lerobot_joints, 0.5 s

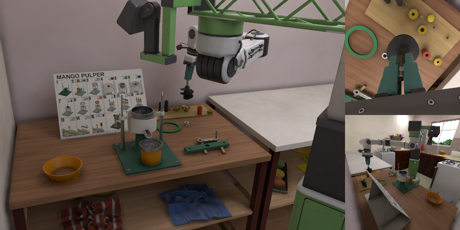R joints 91 91 -92 77 -85 81 -25, 720 -417 228, 15 3 -99, 20 -98 0, 11. Torso joints 405. Base. Camera -175 910 703, 55 -74 -40, -79 -61 4
{"j1.pos": 91.1, "j2.pos": 91.2, "j3.pos": -91.7, "j4.pos": 77.5, "j5.pos": -84.8, "j6.pos": 80.8, "j7.pos": -25.2, "grip.pos": 12, "t1.pos": 405.0, "forward.pos": 0.0, "left.pos": 0.0, "turn_left.pos": 0.0}

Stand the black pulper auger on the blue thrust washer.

{"j1.pos": 91.2, "j2.pos": 93.2, "j3.pos": -88.4, "j4.pos": 95.3, "j5.pos": -80.6, "j6.pos": 84.9, "j7.pos": -41.5, "grip.pos": 0, "t1.pos": 405.1, "forward.pos": 0.0, "left.pos": 0.0, "turn_left.pos": 0.0}
